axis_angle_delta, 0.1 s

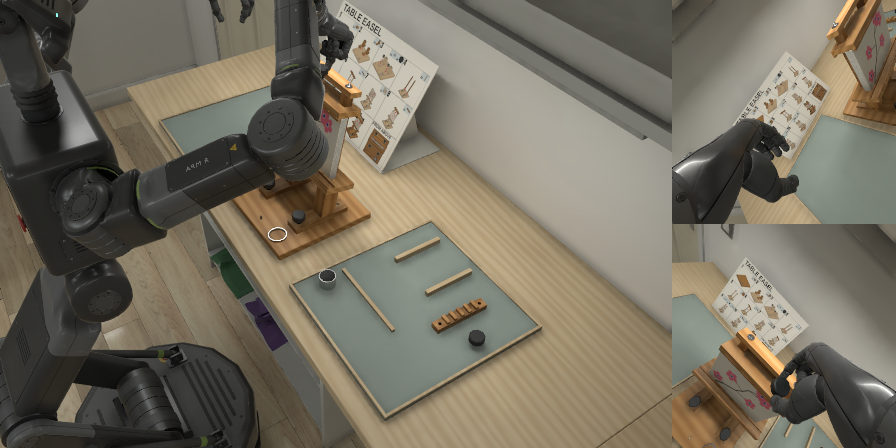R 509 -66 1250, -10 3 -99, 95 28 -9, 15, tips 16 26 124, 16 67 125, 7 45 63, -10 43 56, -22 42 51. L 497 344 1190, 0 0 -100, -87 50 0, 37, tips 15 -21 124, 21 -73 125, 4 -73 125, -12 -73 122, -27 -75 109. Base. Camera -40 -1010 1887, 37 61 -70, 85 -53 0

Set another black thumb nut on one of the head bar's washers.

right position: 2.4 5.4 2.0; rotation: 0.13 0.13 0.98 8.6; gripper: 0.0; thumb: 0.1 1.3 -0.3; index: 0.1 -1.2 -0.3; middle: 0.0 0.0 0.0; ring: 0.0 0.0 0.0; little: 0.0 0.0 0.0
left position: 0.0 0.0 0.0; gripper: 3.7; thumb: 0.0 0.0 0.0; index: 0.0 0.1 0.0; middle: 0.0 0.0 0.0; ring: 0.0 0.0 0.0; little: 0.0 0.0 0.0
base: 0.0 0.0 0.0
